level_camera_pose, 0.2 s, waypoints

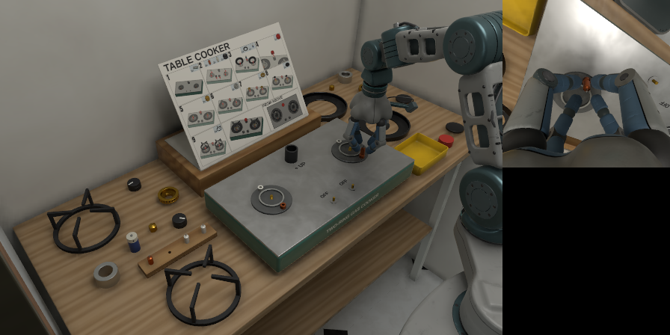R 293 705 943, 0 100 0, -91 0 -42, 27, tips 0 -23 157, 23 0 157, 0 23 157, -23 0 157. Base. Camera 832, -1 64 77, 100 2 0
R573676486500600500409500458027t500500500i500500500m500500500r500500500 B500500500

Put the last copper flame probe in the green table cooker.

R567669482500600500409500458027
